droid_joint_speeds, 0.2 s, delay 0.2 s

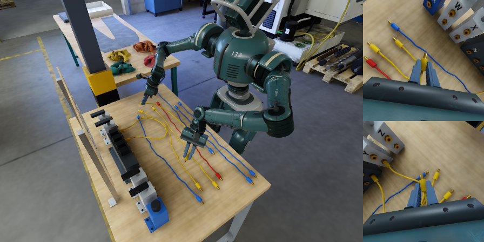R joints 51 56 -63 119 -141 87 -89, 477 -268 112, 47 -17 -86, -52 -84 -12, 14. L joints 96 43 -116 117 -129 73 -61, 484 197 113, 49 16 -86, 52 -85 13, 14. Torso joints 473. Base. Camera 796 648 870, -38 -60 -70, -83 55 -2

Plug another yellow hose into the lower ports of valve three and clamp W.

[0.12, -0.59, -0.18, -0.58, -0.09, -0.31, -0.39, 1.00, -0.10, 0.09, -0.07, -0.48, 0.05, -0.75, -0.80, 1.00, 0.000, 0.000, 0.000, 0.00]
